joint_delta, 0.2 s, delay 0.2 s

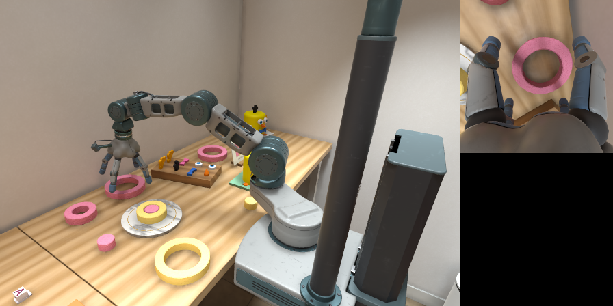R joints 32 -48 51 53 1 70 82, 720 63 74, 9 2 -100, 40 -92 2, 160, tips 0 -93 158, 94 0 158, 0 93 158, -94 0 158. Torso joints 585. Base. Camera -122 658 609, 48 -77 -41, -84 -54 3

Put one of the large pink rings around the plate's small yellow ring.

R407628575393493568455500t500500500i500500500m500500500r500500500 B500500500
